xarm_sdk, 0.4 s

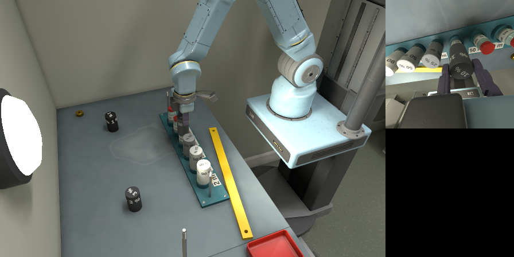R 474 5 134, 1 0 -100, 0 -100 0, 39. Camera 710 698 736, -27 -71 -65, -94 35 0
arm.set_servo_cartesian([474.4, 5.2, 134.3, -179.9, -0.4, 0.2])
arm.set_gripper_position(458)

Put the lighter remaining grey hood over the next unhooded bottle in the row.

arm.set_servo_cartesian([474.6, 5.2, 97.0, -180.0, -0.5, 0.2])
arm.set_gripper_position(403)
